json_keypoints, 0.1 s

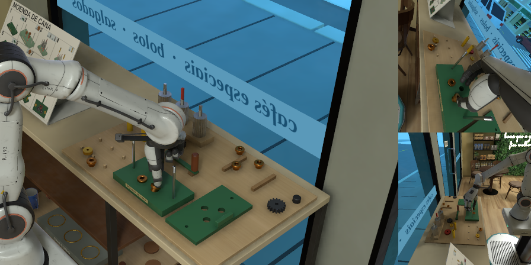R 513 -2 74, 0 -1 -100, 64 77 -1, 47, tips 17 30 177, 34 99 178, 9 99 178, -14 57 94, -30 56 84. Base. Camera -379 -1063 1176, 58 58 -57, 73 -68 5
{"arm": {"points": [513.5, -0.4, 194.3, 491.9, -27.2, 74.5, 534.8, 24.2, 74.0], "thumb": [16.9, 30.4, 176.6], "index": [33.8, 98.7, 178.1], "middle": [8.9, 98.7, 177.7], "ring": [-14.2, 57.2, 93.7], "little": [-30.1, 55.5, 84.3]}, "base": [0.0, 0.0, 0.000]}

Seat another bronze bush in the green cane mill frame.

{"arm": {"points": [510.9, 3.5, 192.8, 493.7, -16.4, 72.9, 527.3, 23.5, 72.8], "thumb": [26.4, 38.3, 176.1], "index": [33.7, 98.2, 178.1], "middle": [8.9, 99.2, 178.5], "ring": [-14.2, 57.2, 93.9], "little": [-29.9, 55.8, 83.9]}, "base": [0.0, 0.1, 0.000]}
